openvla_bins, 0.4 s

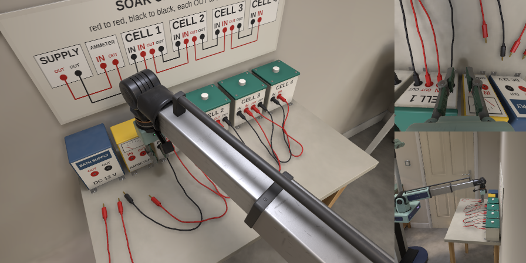R -109 66 690, 6 70 72, -83 44 -35, 25. Base. Camera 629, -6 -70 -72

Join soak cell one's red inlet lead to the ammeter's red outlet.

117 168 91 126 100 99 65 128 128 128
